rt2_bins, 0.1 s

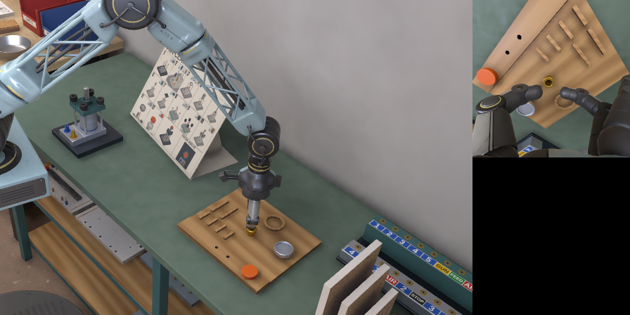R 657 -328 82, 0 1 -100, 56 83 1, 30, tips 0 -27 158, 30 125 157, 0 25 160, -30 125 157. Camera -98 -1224 1187, 48 63 -61, 84 -54 10

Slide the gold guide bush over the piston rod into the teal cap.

0 129 127 125 128 128 127 205 128 128 128 128 128 128 128 128 128 128 128 128
